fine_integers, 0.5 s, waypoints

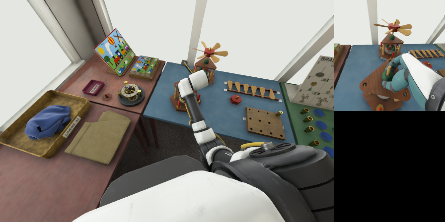R 554 -339 181, 44 21 -87, 46 -89 2, 30, tips 15 19 124, 23 63 126, 6 66 124, -10 43 56, -22 42 51. Base. Camera 59 -27 732, 52 -18 -83, -32 -95 0
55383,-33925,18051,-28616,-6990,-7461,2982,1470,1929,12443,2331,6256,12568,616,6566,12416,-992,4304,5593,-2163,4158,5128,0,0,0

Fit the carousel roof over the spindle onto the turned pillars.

55539,-34068,16958,-28732,-6526,-7172,1532,1914,4278,11859,2058,4384,11817,611,6189,12294,-1023,4249,5609,-2096,4074,5197,-11,-7,-1
